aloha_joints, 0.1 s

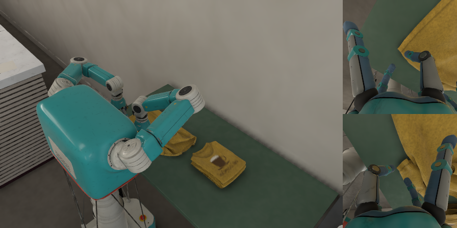R joints 106 21 -99 115 -84 60 -11, 276 1 861, -5 0 -100, 53 -85 -2, 32, tips 0 -23 123, 93 0 111, 0 22 123, -95 0 110. L joints 56 62 -60 141 76 -93 -94, 292 220 862, 1 -1 -100, 100 -2 1, 32, tips 0 22 123, 93 0 111, 0 -23 123, -95 0 109. Torso joints 405. Base. Camera -302 -843 1929, 51 55 -67, 73 -68 -1
[0.980, 1.078, -1.053, 2.454, 1.328, -1.621, -1.635, 0.25, 0.000, 0.022, 0.123, 0.093, 0.000, 0.111, 0.000, -0.023, 0.123, -0.095, 0.000, 0.109, 1.856, 0.373, -1.726, 2.016, -1.466, 1.047, -0.194, 0.25, 0.000, -0.023, 0.123, 0.093, 0.000, 0.111, 0.000, 0.022, 0.123, -0.095, 0.000, 0.110, 0.405, 0.000, 0.000, 0.000]

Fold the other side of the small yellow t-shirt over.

[0.947, 1.061, -1.086, 2.436, 1.266, -1.604, -1.644, 0.25, 0.000, 0.022, 0.123, 0.096, 0.000, 0.109, 0.000, -0.022, 0.123, -0.096, 0.000, 0.109, 1.837, 0.341, -1.759, 2.004, -1.523, 1.029, -0.159, 0.25, 0.000, -0.023, 0.123, 0.096, 0.000, 0.108, 0.000, 0.022, 0.123, -0.097, 0.000, 0.109, 0.405, 0.000, 0.000, 0.000]
